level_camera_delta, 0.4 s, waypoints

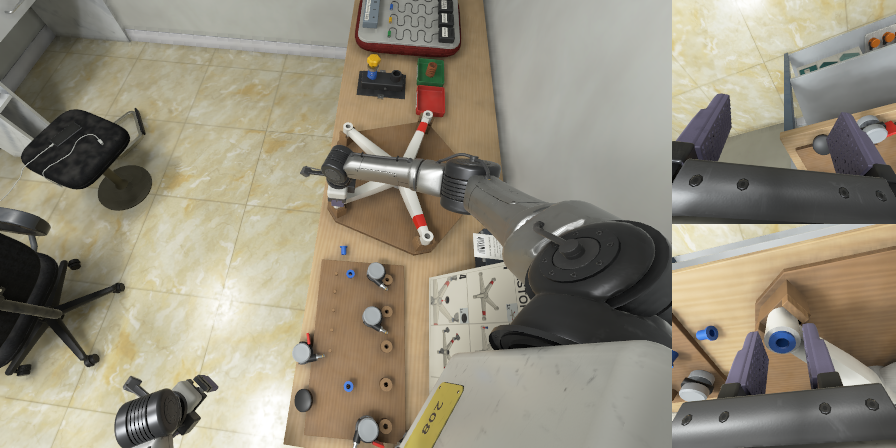R 9 841 467, 1 100 0, 13 0 99, 36. L -317 784 -87, 0 100 0, 62 0 79, 94. Base. Head -52 66. Camera 952, 0 91 41, 100 0 0

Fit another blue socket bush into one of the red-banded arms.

R505482461500499501504 B500500500 E503500
